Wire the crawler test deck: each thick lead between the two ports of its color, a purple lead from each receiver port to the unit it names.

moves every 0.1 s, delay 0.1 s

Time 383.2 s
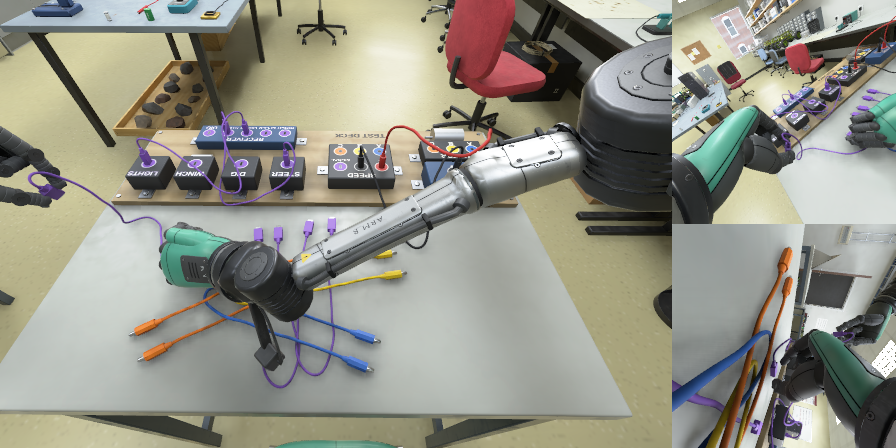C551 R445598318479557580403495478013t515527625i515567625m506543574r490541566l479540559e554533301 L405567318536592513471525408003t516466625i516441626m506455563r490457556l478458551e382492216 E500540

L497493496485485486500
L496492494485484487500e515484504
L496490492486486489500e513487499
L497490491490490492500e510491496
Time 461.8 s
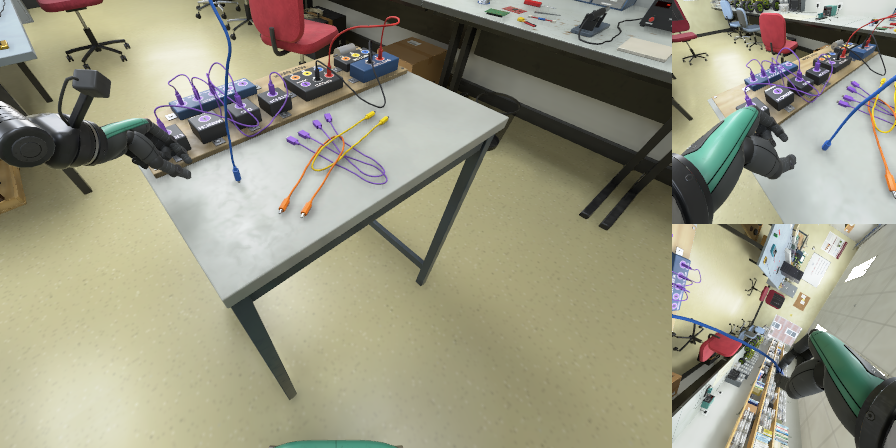C551 R453486372528523593404500528000t515536623i516558625m507545563r490543556l478542551e538494288 L428588356554582516528500404013t515473624i515434625m506457574r490460566l479461559e372542249 E500540

L517507502502500502500
L521509502502500503500
L524511503502500503500e506506513
L525510504502500502500
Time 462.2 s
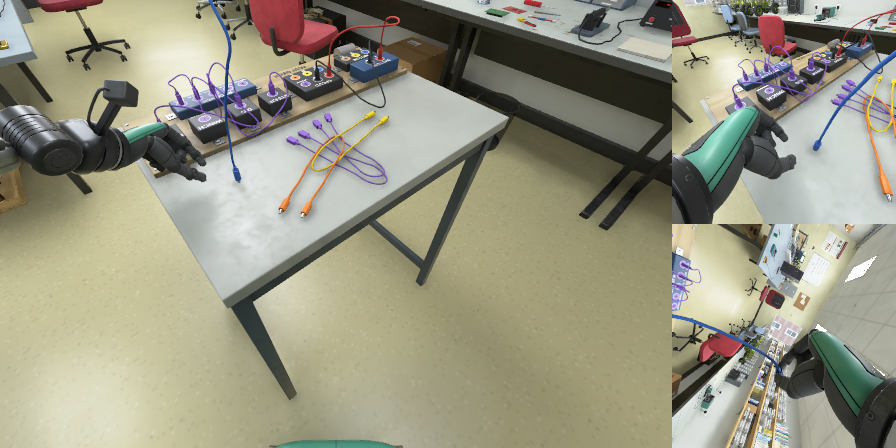C551 R453486372528523593404500528000t515536623i516558625m507545563r490543556l478542551e538494288 L435591357552583517528502404013t515473624i515434625m506457574r490460566l479461559e373544252 E500540

L524508505502500502500
L520506504
L517503505
L513501505
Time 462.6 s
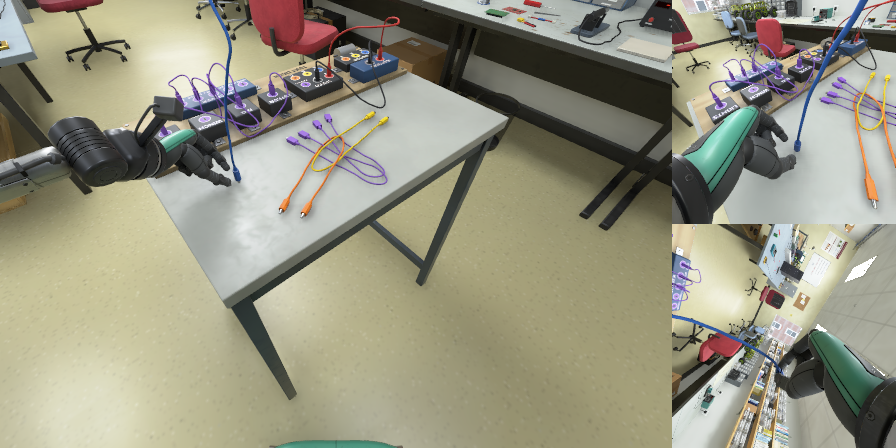C551 R453486372528523593404500528000t515536623i516558625m507545563r490543556l478542551e538494288 L444595359550584519527505404013t515473624i515434625m506457574r490460566l479461559e376548258 E500540

L510501503
L505500502
L502500500
hold
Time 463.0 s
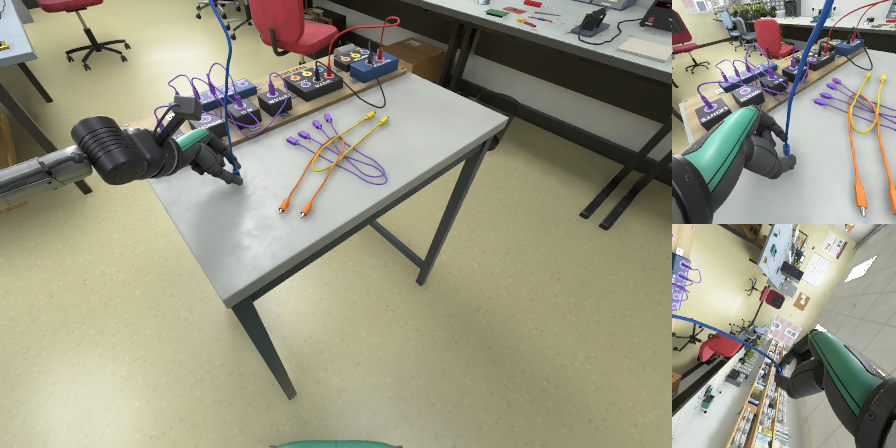C551 R453486372528523593404500528000t515536623i516558625m507545563r490543556l478542551e538494288 L448596361550584519527505404013t515473624i515434625m506457574r490460566l479461559e378549261 E500540

hold
L500499499t500495500i500505500
L501499498
Lt500495500i500505500
Lt500496500i500505500
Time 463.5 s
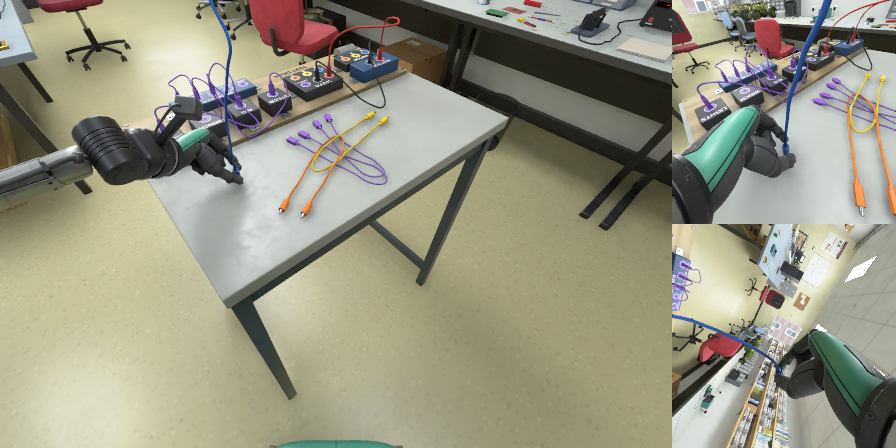C551 R453486372528523593404500528000t515536623i516558625m507545563r490543556l478542551e538494288 L448596361550584519528505404008t515470624i515437625m506457574r490460566l479461559e378549261 E500540

Lt500496500i501505500
Rt500506499 Lt500496500i501505500
Lt500496500i501505500
Lt500498499i500503499
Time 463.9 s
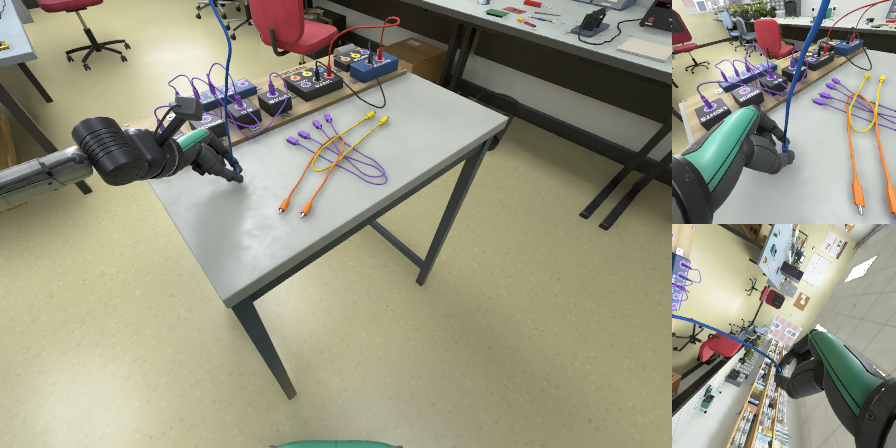C551 R453486372528523593404500528000t515536623i516558625m507545563r490543556l478542551e538494288 L449596360550584519528505404001t515466624i516442626m506457574r490460566l479461559e378549261 E500540

Lt501494498i501507498m500500499r500500498l500499499
Lt501493497i501507497m500500497r500500497l501500497
Lt501491497i501508497l501499497
Lm500500497r500500497
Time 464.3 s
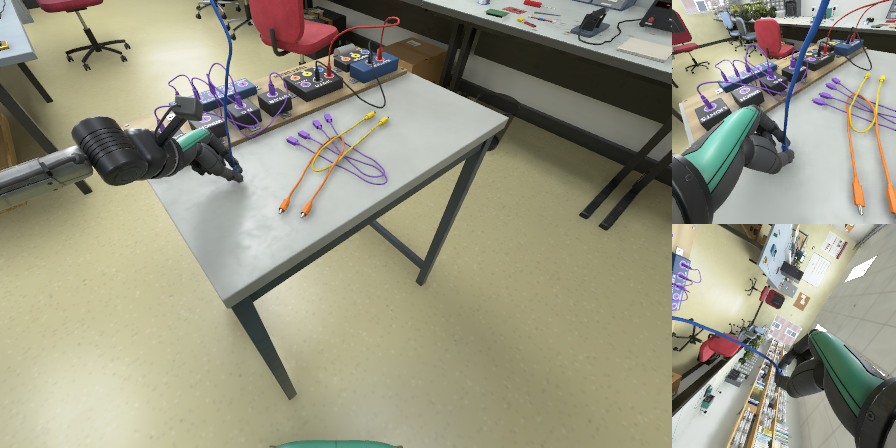C551 R453486372528523593404500528000t514536624i516558625m507545563r490543556l478542551e538494288 L448596360550584519528505404000t515464624i516444626m506457573r490460564l479461558e378549261 E500540

Lm500500497r500500497l501500498
R504500500 L500497499t501491498i502508497m500500497l500500498
R511502500500501501500 L500494499i502509497m500500497r500500497l500500498
R521504500498503504500 L500490500m500500497l500500498
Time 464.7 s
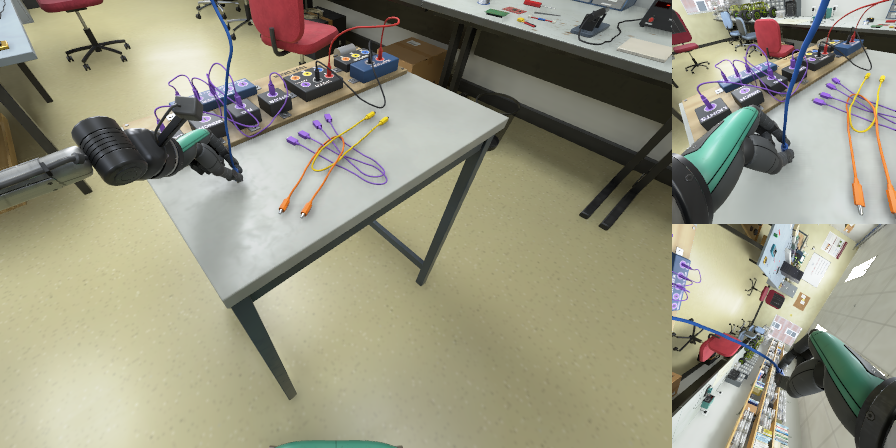C551 R454486372528523593404500528000t514536624i516558625m507545563r490543556l478542551e539494288 L449596360550584519528505404000t515464624i516444625m506456569r490460561l479460555e378549261 E500540

R531506501495505509500 L501487500t501490497m500500497r500499497l500499498
R536507501492508516500t502507498 L501483499i501510497m500500497l500499498
R537507502488511522500e526503503 L500480499i501511496m500500497l500499498
R534506502486513525500t502509497i501492497e520503502 L500476500500501500500t501489497m500499498r499499498
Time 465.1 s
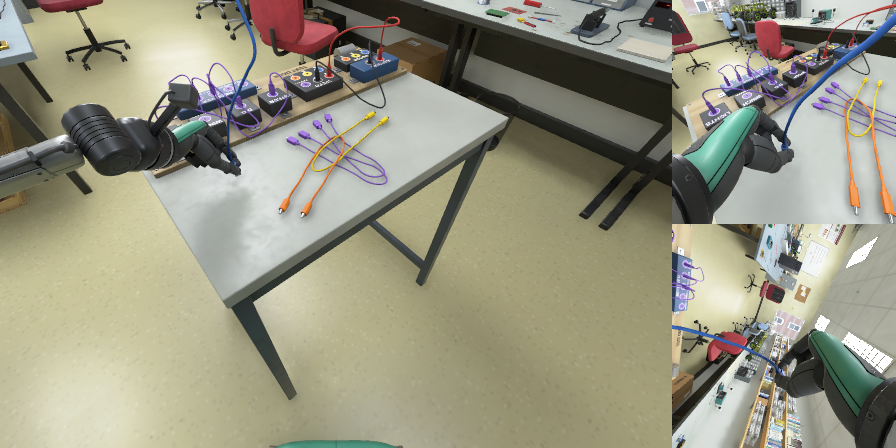C551 R464488372530532590407491535000t514536624i516558625m507545563r490543556l478542551e549495290 L448591360550584519528505404000t515463624i517444625m506456565r490459558l479460553e378548261 E500540

R531505502485514526500t501508497e516502501 L500473500500502499500i501512496m500499498l500499499
R529506502485515526500t501507498i500493498e515506502 L500470500500503499500t502488496m500499499
R529507502485515526500e514507503 L501467500499505499500r500498499
R529509502485514526500e516508503 L502464501499506499500i502512495
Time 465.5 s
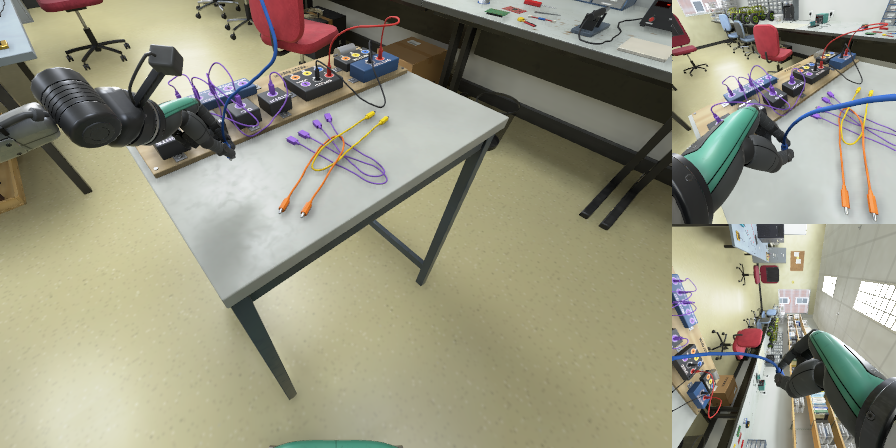C551 R477492373530559575422470555000t514536624i516558625m507545563r490543556l478542551e556497291 L449581360551584518526505403000t515463624i516445626m506455563r490458556l478458551e377545261 E500540

R528511502485514527500 L505463501499506499500t502488496i502513495
R527513502485514527500 L507462502499506499500e504488509
R526516501485514526500 L509462503498507499500t502487496
R524518500485514526500 L511462504498507499500i502513495
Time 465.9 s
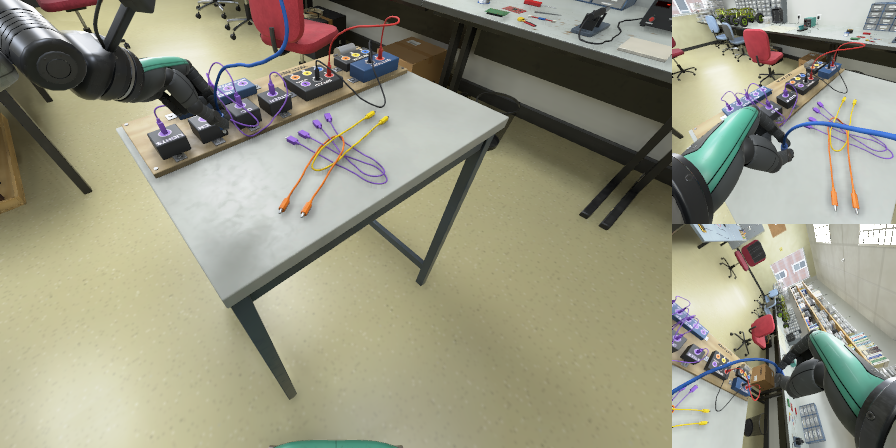C551 R488497373516582555449459576000t514536624i516558625m507545563r490543556l478542551e564501292 L450566361553584513518503402000t515463624i516445625m506455563r490457556l478458551e378541263 E500540

R523521500485515526500 L513464505499506499500t502486495
R521522500485515526500 L514465505499506499500i502514494
R519524500485514526500 L514468505499506499500i503514494
R517525499486514526500e523519499 L514471505499505499500i503515494
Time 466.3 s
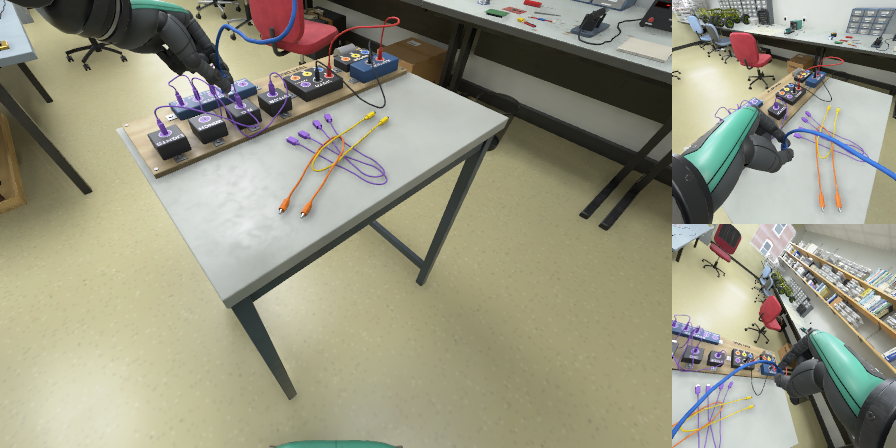C551 R496506372493593535480464591000t514536624i516558625m507545563r490543556l478542551e572508293 L455552363555583506509501400000t515462624i516445625m506455563r490457556l478458551e381537270 E500540

R516527498485514526500 L512475504t503486495
R516530498485514526500 L511477503500502500500t503485495
R516535497486514526500 L509480503500502500500i502516494
R516537497488512522500 L508484503t503485494e507491507
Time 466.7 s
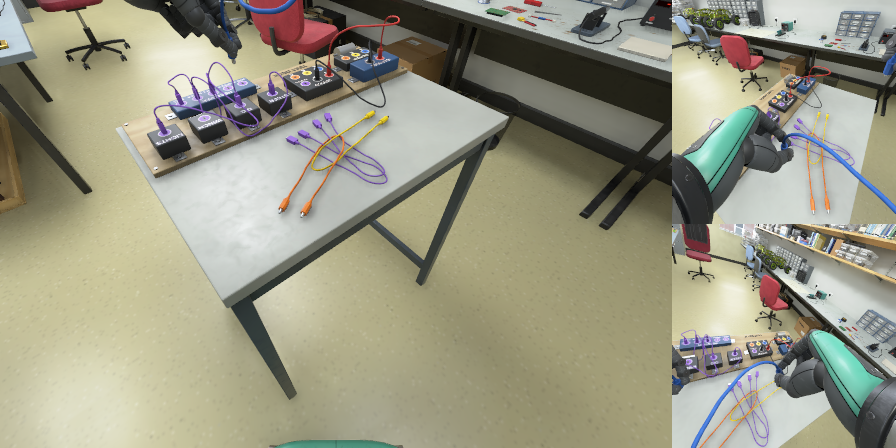C551 R502517371464591520509482598000t514536624i516558625m507545563r490543556l478542551e580516293 L460541364556583503504501400000t515462624i518445625m506455563r490457556l478458551e386534275 E500540

R514534496491508516500 L506486502
R511527497495504509500 L505489501t501487495i500513494
R507519497498502504500 L503492500
R504511498 L502495501t500500502i498501501m500501511r500503510l501503509
